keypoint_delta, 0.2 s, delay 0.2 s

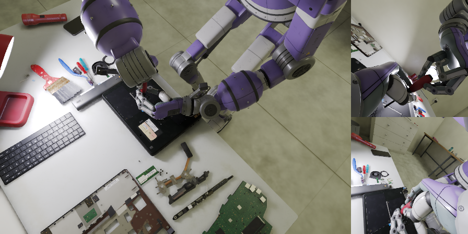R -53 631 436, -1 100 -4, 14 4 99, 11, tips 18 35 123, 23 60 124, 4 61 124, -10 43 55. L -57 681 434, -80 2 60, 60 5 80, 9, tips 16 -30 125, 21 -55 125, 4 -54 125, -10 -35 99. Base. Camera 788, 7 89 45, 100 -8 0

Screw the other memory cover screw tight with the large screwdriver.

R499503503488501520514499479t500529486i498487495m501483492r500500500 L500500500497500496503500504t500500500i500500500m500501499r500500500 B500500500
